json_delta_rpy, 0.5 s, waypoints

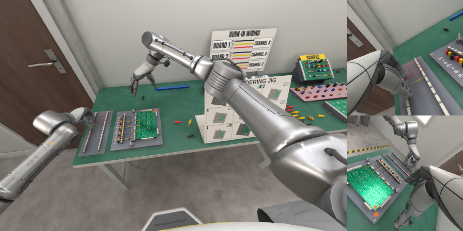R 724 56 148, -1 0 -100, -26 97 0, 104, tips 9 -10 133, 25 112 135, 7 113 135, -11 113 131. L 646 353 25, 17 -13 -98, -99 -3 -17, 0, tips 18 -40 122, 19 -62 123, 7 -47 80, -11 -44 71. Base. Camera 134 -9 596, 65 -10 -75, -15 -99 0

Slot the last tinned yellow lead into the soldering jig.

{"right": {"position": {"x": -0.2, "y": -0.5, "z": 0.1}, "thumb": {"thumb_x": 0.0, "thumb_y": 0.1, "thumb_z": 0.0}, "index": {"index_x": 0.0, "index_y": -0.1, "index_z": 0.0}, "middle": {"middle_x": 0.0, "middle_y": -0.1, "middle_z": 0.0}, "ring": {"ring_x": 0.0, "ring_y": -0.1, "ring_z": 0.0}}, "left": {"position": {"x": 0.2, "y": 4.1, "z": -24.1}, "rotation": {"roll": 0.0, "pitch": -0.2, "yaw": 0.2}, "thumb": {"thumb_x": -0.1, "thumb_y": -0.5, "thumb_z": 0.0}, "index": {"index_x": -0.3, "index_y": 0.2, "index_z": -0.1}, "middle": {"middle_x": -0.5, "middle_y": -0.2, "middle_z": -0.6}, "ring": {"ring_x": 0.0, "ring_y": 0.1, "ring_z": -0.6}}}
